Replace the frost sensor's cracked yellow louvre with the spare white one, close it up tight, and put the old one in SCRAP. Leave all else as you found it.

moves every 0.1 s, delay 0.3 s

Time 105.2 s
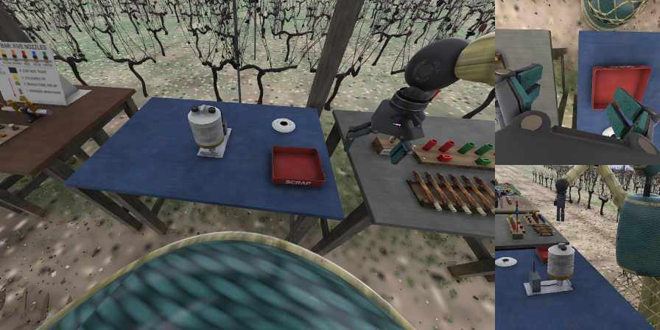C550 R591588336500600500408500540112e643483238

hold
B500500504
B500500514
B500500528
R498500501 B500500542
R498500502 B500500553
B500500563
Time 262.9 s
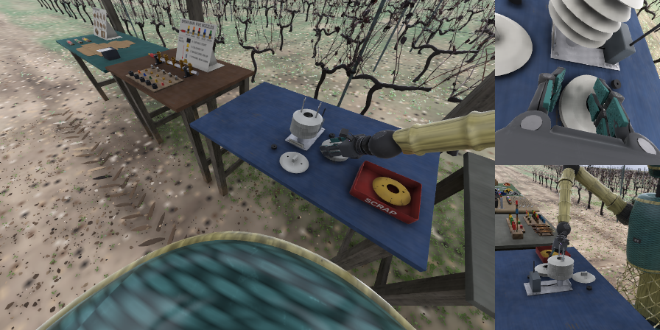C550 R593627383475569568582478553053e645501269

hold
hold
hold
R500498500
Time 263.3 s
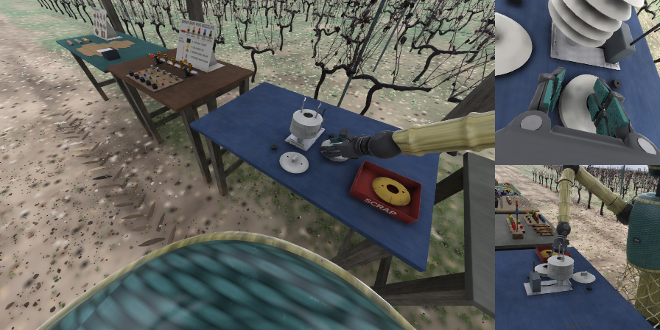C550 R593627383475569568582478553053e645501270

R500489500
R500478500
R499464500500498500500
R499453500500497499500
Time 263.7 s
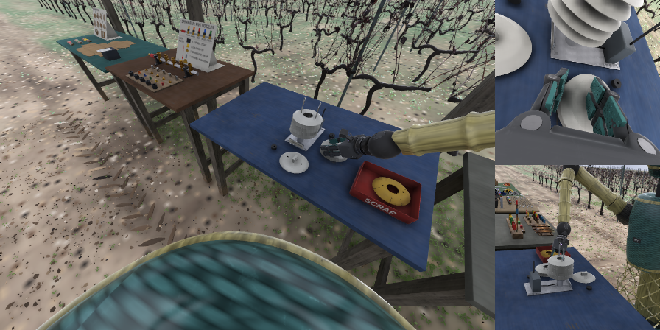C550 R593627383475569568582478552043e645501269

R500447500499497499500
R499446500500497500500
R499446500500497500500
R500446500500497500500
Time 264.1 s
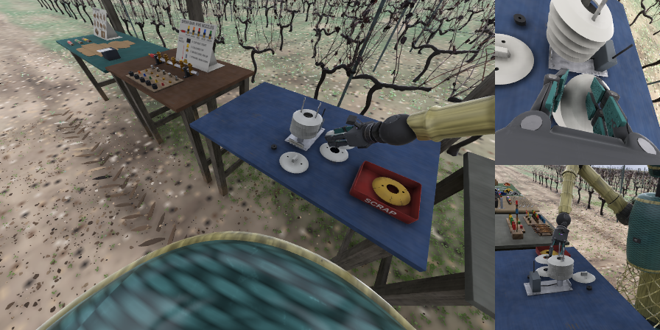C550 R593610383473569568581477555043e640491263

R498446501500497500500
R495448503500497500500
R484459509500497500500
R473471516500497500500
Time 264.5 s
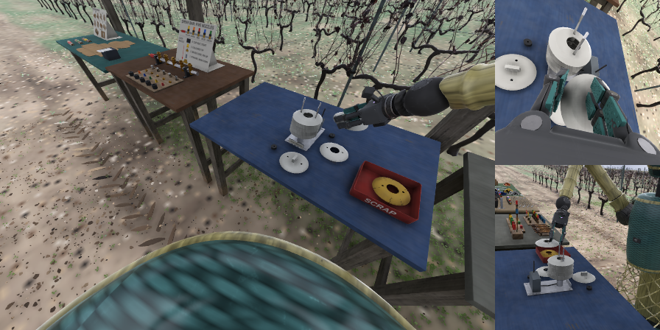C550 R593587383470569566578478558043e631478251

R461487522500497500500
R454496525500497500500
R452500525500497500500
R454499525501497500500e481502529
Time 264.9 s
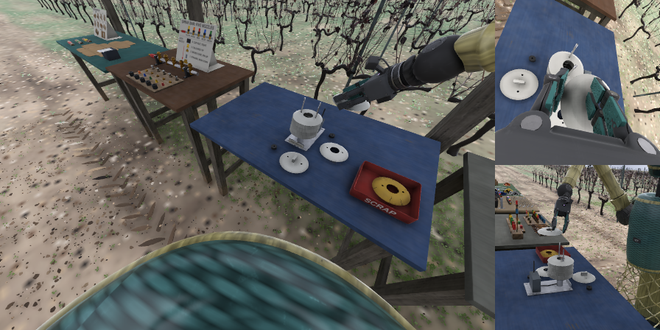C550 R585571388468569565575478562043e621469248

R462500520501497500500
R474500514
R485500508
R491499504
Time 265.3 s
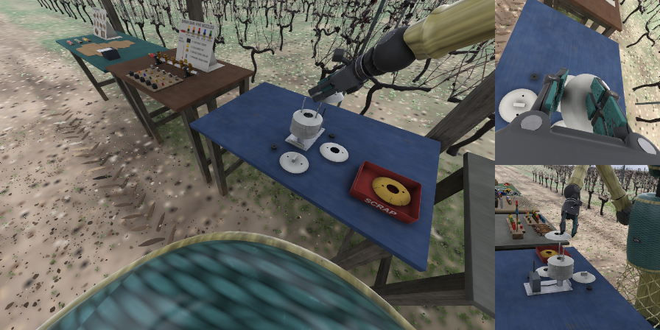C550 R565571398465569563572477565043e610468261

R496500502
R499500501500499500500
hold
hold
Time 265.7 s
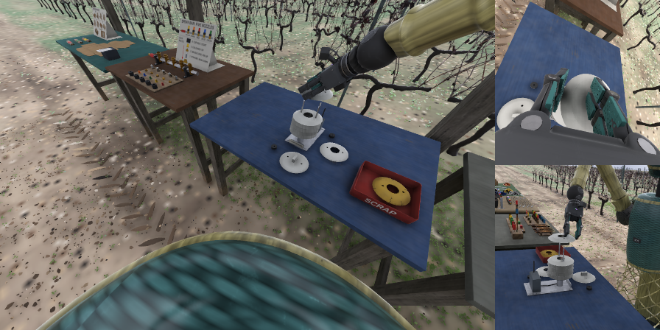C550 R559571401464569563572477566043e605468266

hold
R500507499
R500515499
R500517500
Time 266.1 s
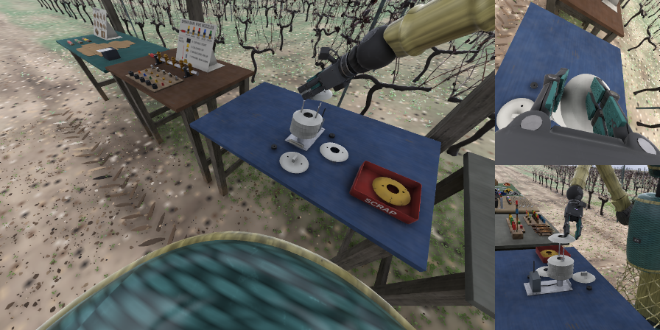C550 R559571402464569563571478566043e606469267

R500515500
R500514500
R500516500
R500524500
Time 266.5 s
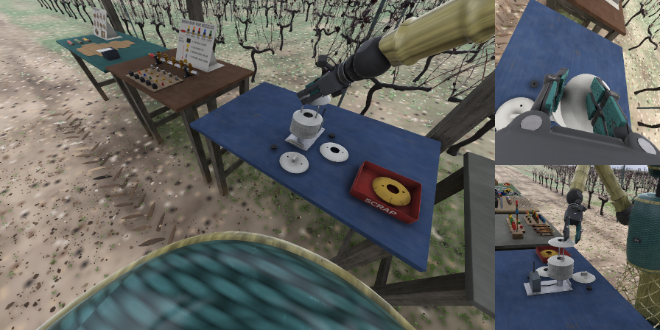C550 R559576402464569563571478566043e608471269

R500532500
R499530500
R499522500
R500512499
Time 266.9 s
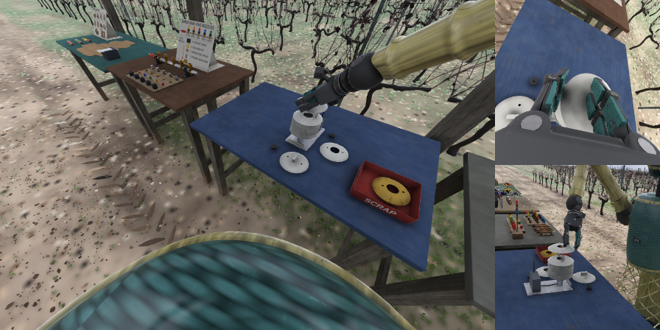C550 R559585402464569563571478566043e611474273

R500507499
R500504500
hold
hold
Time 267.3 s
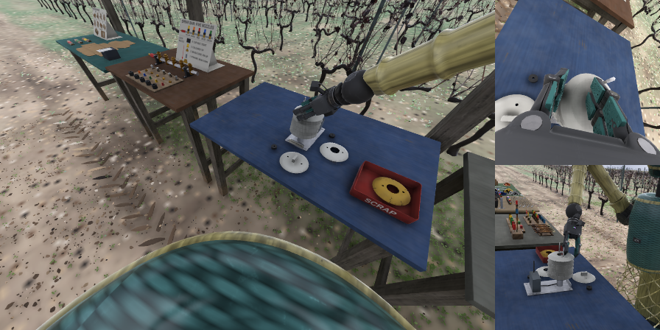C550 R559594401464569563572478566043e615480278

hold
hold
R500500500500500500510
R500500500500500500509
hold
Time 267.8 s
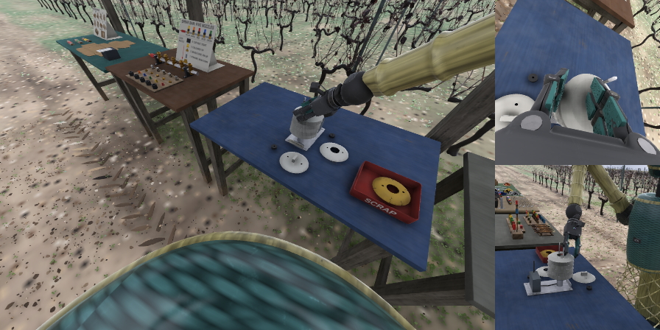C550 R559594402464569563571477566043e615480278

hold
R498495499
R496487497
R491482491
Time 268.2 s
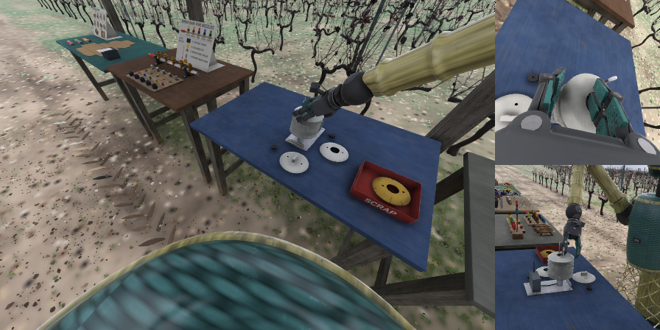C550 R559594401464569563571477566052e615480278

R484484485
R489490483
R505495486500499500500
R524500488500498501500
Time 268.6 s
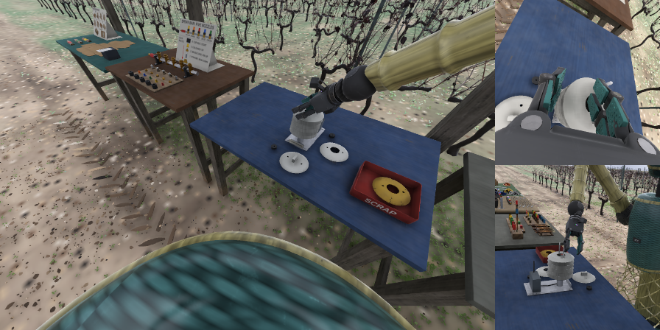C550 R557589399464569563571477566052e612477275

R539505487500497501500
R545511485500496500500
R545516485500495500500
R543522486499495500500
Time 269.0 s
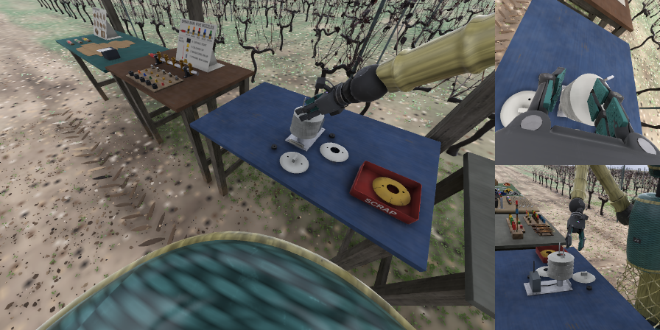C550 R561588393462569562570477567052e615475269

R541528487499496500500e541530487
R535533488500496500500
R531538489500496500500
R526542492500496499500
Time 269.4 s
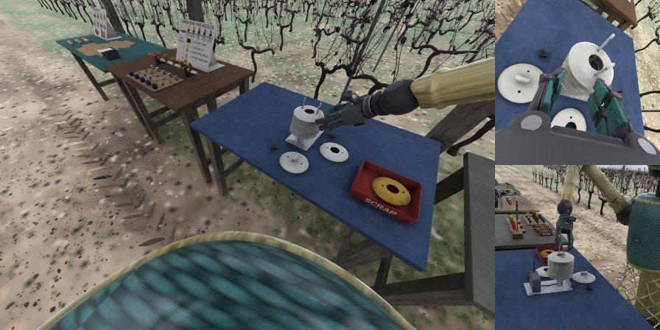C550 R580596386458569559566478572052e633484261

R521544493500496499500
R516539495500497500500
R509530497
R503520498
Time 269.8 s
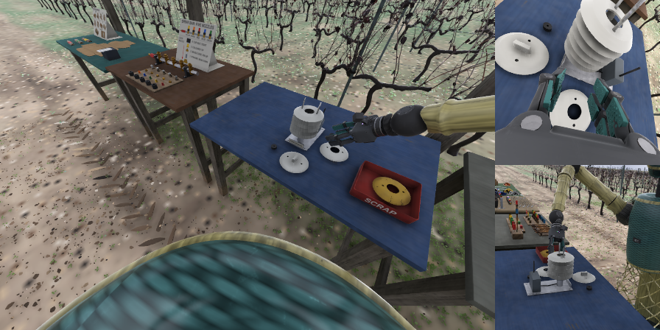C550 R593612382455569557561477576052e649499258

R499511499
R499505500
hold
hold
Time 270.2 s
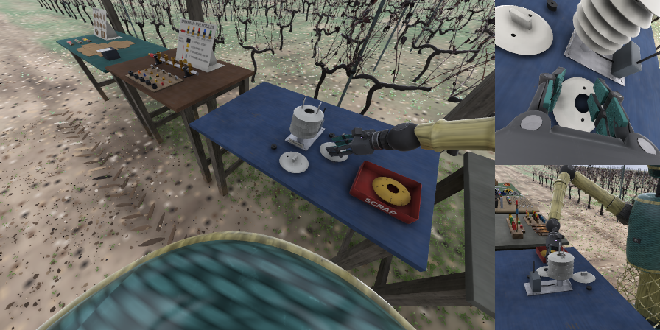C550 R597624381453569556560478577052e657510260

hold
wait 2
R497505496500499500500
R494511493500498500500
R495514494
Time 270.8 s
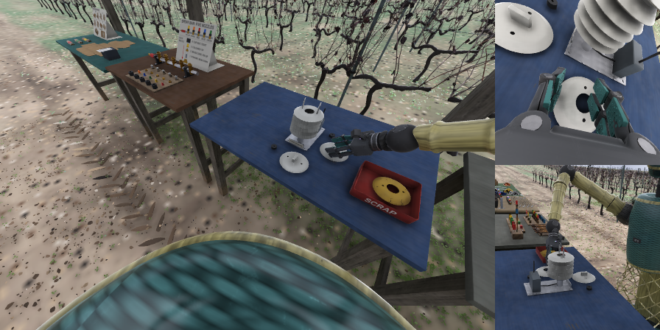C550 R597625381454569556560477577052e657511261

R499512498
R500508500
R500505501
R500503501
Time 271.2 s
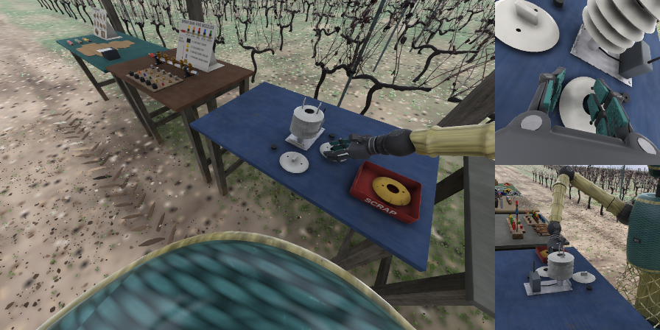C550 R595629379453569555558478578052e658514261

hold
hold
R500502501500500499485
hold
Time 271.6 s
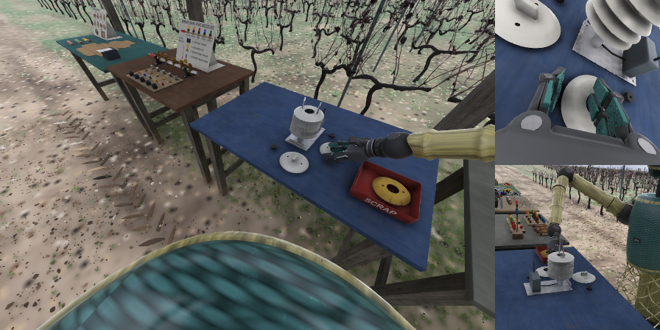C550 R595631379452569555558478578052e659516262

hold
hold
R500500500
R500491500
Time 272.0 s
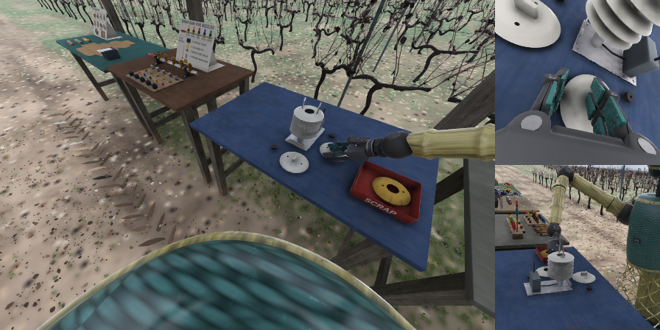C550 R595631379453569555558478578043e659515262

R500480500
R500465500500501500500
R499454500500502500500
R499448500500503500500e483463481
R499447500500503500500e481464480
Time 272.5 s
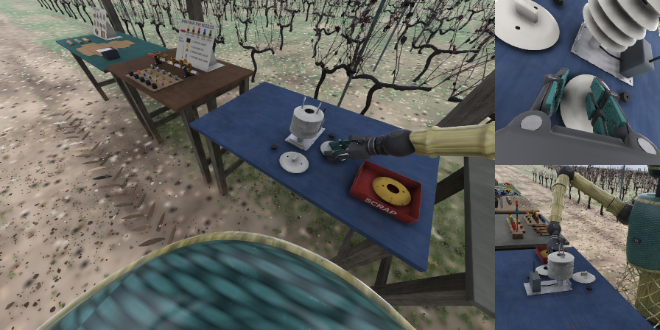C550 R595628379453569555558477578043e657512261

R499446501500503500500e478464480
R498447502500503500500e476465481
R492448505500503500500e473466486
R485451509500504500500e469467493
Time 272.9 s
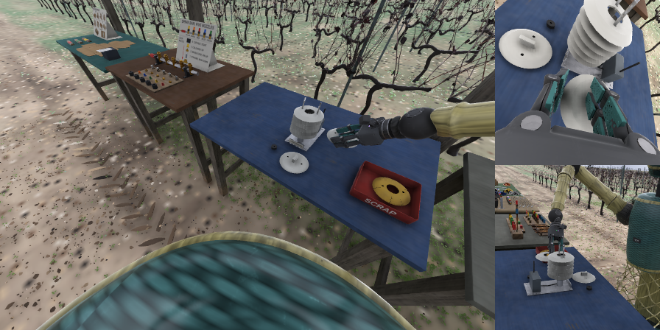C550 R595607379455569557561477576043e651497253

R475460516500504499500e466470504
R466469521500504500500e464475514
R459481525500504500500
R456491527500503500500
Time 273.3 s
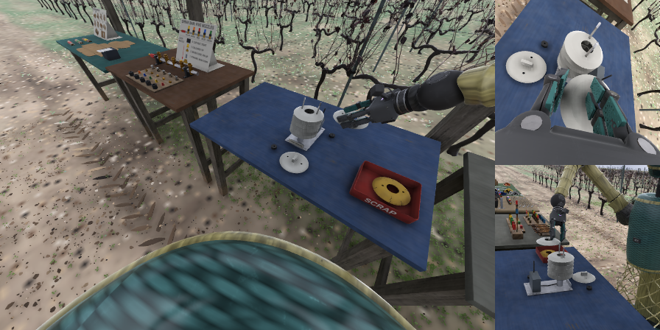C550 R592585381458569559565478572043e639482247

R455497528501503500500
R458500526501503500500
R465500521
R475499515501501500500
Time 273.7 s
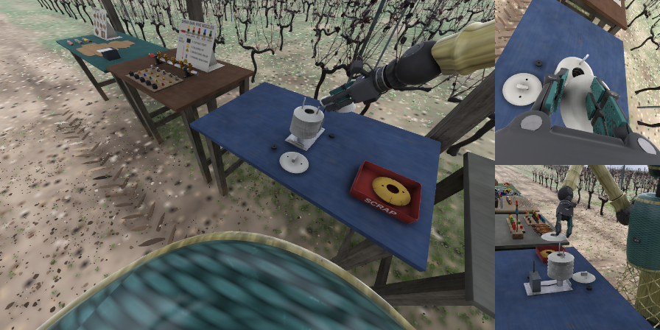C550 R576575391461569561569478569043e622473256

R486500508
R493500504500501501500
R497500502
hold
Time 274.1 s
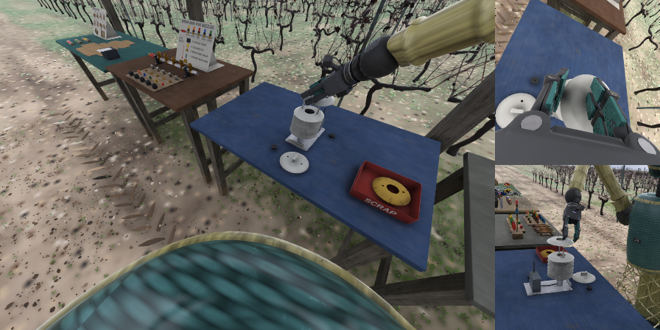C550 R561575400463569562571477567043e609470267

hold
hold
hold
hold
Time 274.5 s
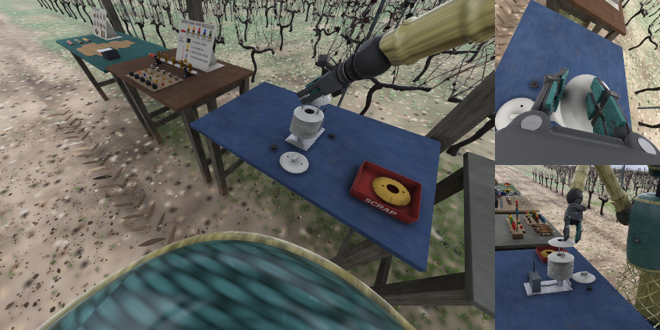C550 R559575402463569562572478566043e608471269

R499501500
R499504500
R499508500
R500512500
R500518500
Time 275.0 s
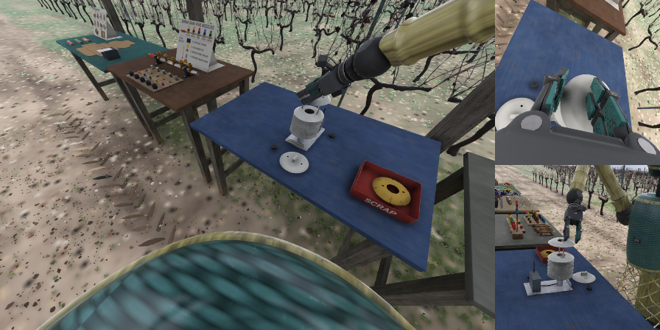C550 R559576402463569562572478566043e608471269

R500523500
R500523500
R500518500
R500512499
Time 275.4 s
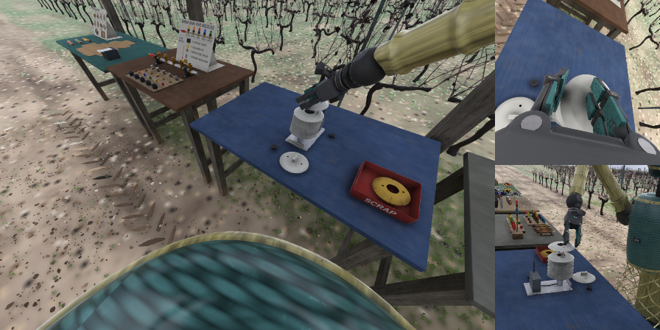C550 R559582402463569563572478566043e610473272

R499507500
R499503500
hold
R500501500500500500500
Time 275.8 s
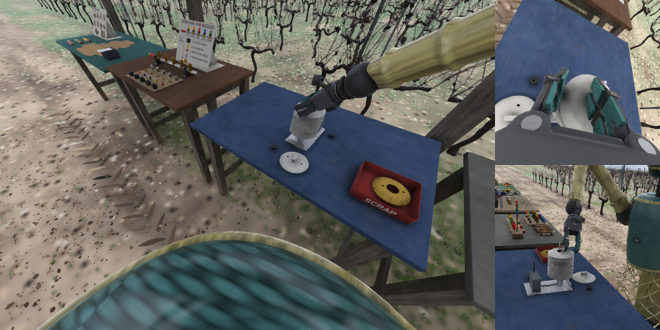C550 R559589401463569563572478566043e613477275

hold
hold
R500501500500500500510
hold
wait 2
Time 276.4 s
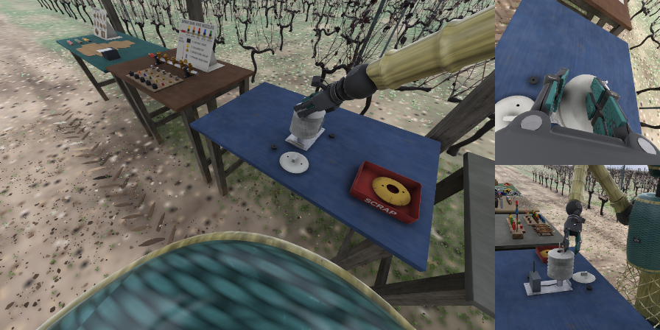C550 R559589402464569563572477566043e613478276

R498494499
R495485496
R489481491
R483484484
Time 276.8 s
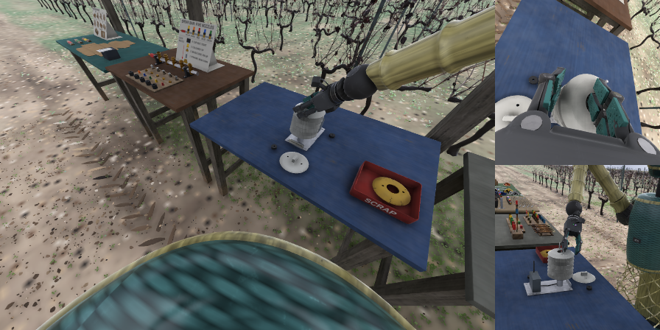C550 R559590402464569563572477566053e613478276

R483485484499497498478
R491480492499492495500e487487488
R497475497498487492500e490490489
R500473498497483491500e492491490
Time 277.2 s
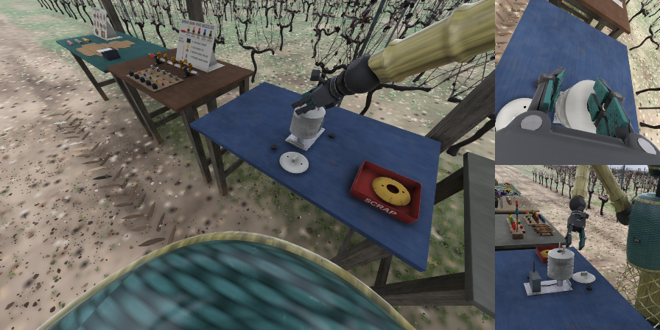C550 R555584398464569563572478566053e609473271

R502477492497482490500e495493490
R504488482497483490500e501495488
R507500474497481489500
R509508470497478487500
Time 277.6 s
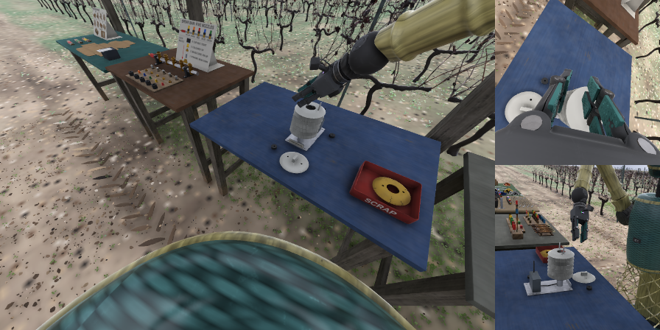C550 R552574395461574554556473578031e604467266

R508516472496477486500
R505522477496476486500
R503530484496475486500
R503537490496475486500e496510526
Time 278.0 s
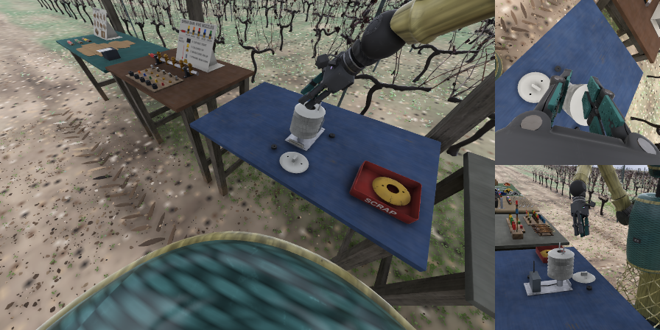C550 R555572385460583540527469591031e606466261

R502541495496476486500e491512531
R500543498496476485500e486513535
R500545499496476485500
R500545499496476486500
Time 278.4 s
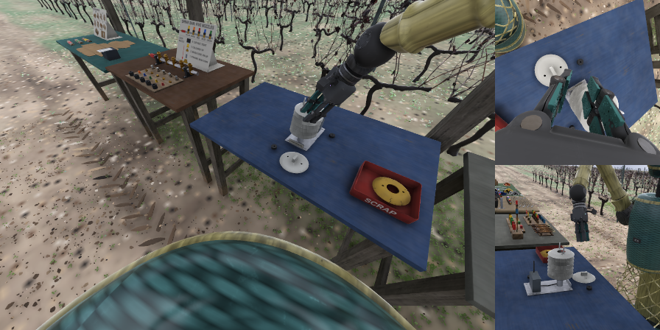C550 R557584377467592522486472595031e605468267

R500545499497477486500
R500544500497477486500
R500539500497480488500e476514530
R500531500498486492500e483512522
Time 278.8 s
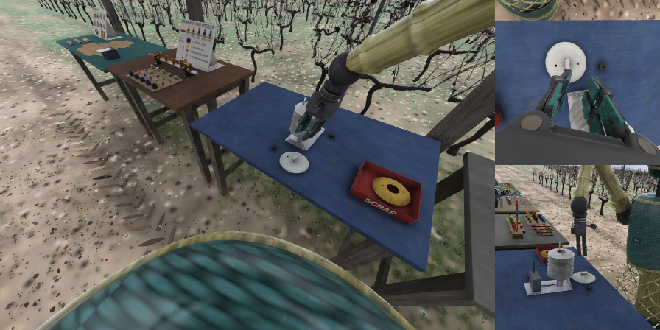C550 R558603377483598507448485584031e599474282

R501521499499493495500e489508514
R500512499500498498500e494504508
R499506499e498502504
hold
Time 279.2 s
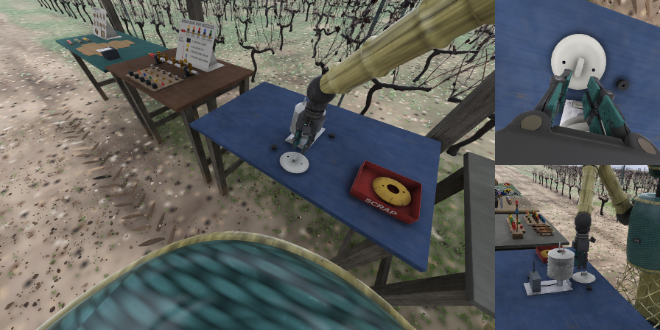C550 R558620377498600500425499566031e589480294

R500500500
hold
hold
hold
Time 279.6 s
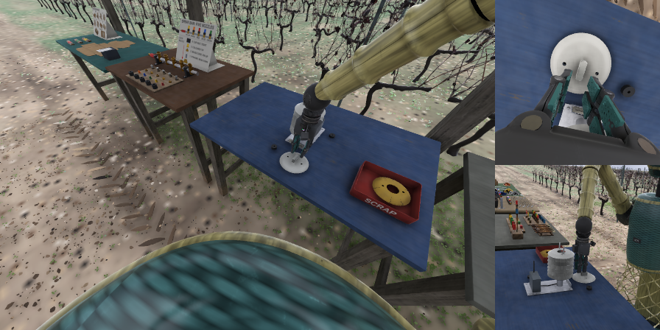C550 R558624376500600500424500565031e588481297

R494504493
R489508487
R489512488
R493514493
R498513497
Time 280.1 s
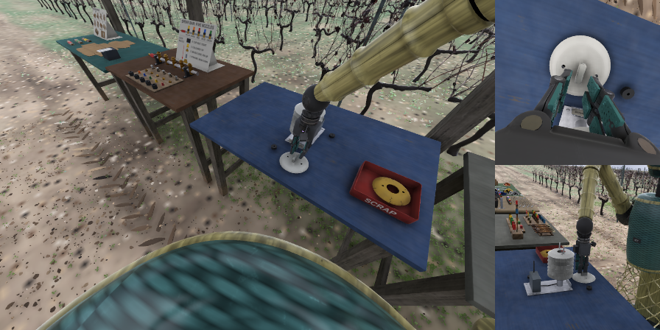C550 R556625375500600500424500565031e587481297

R499508499
hold
hold
R500500500500500500470
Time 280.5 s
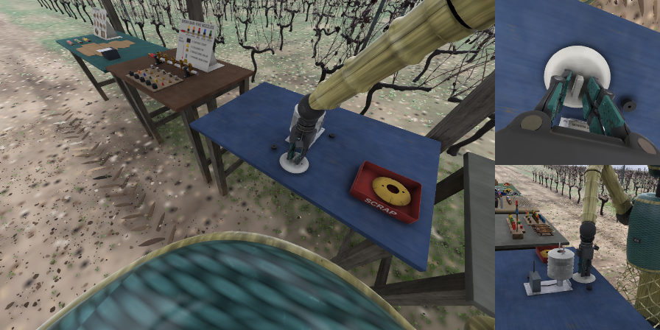C550 R554630372500600500424500565031e583482299

hold
hold
hold
R500498500
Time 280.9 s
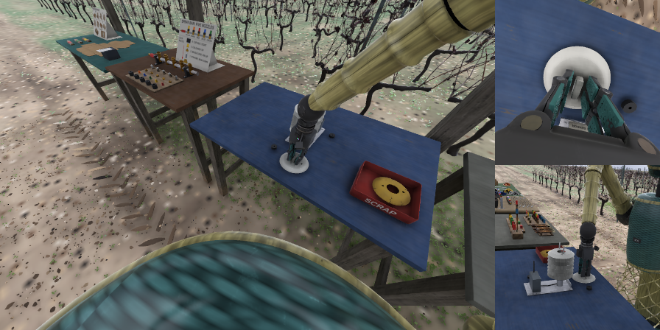C550 R554631372500600500424500565017e583482299

R500490500
R500479500
R500466500e508486481
R500457500e509483476
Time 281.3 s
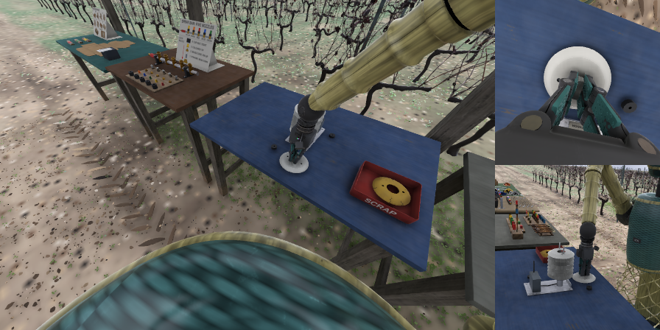C550 R554630372500600500424500565012e583482299

R500451500e508482473
R500449500e507482473
R500449501e506484474
R500449502e505485475
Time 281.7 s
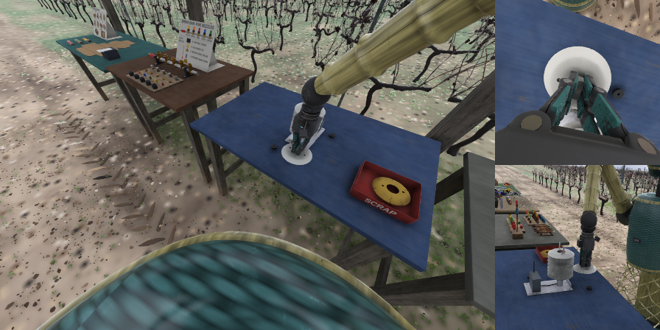C550 R554615372500600500424500565012e585476292

R502450506e504489479
R504452513e504493486
R509459523e504500497
R513468533e504506509
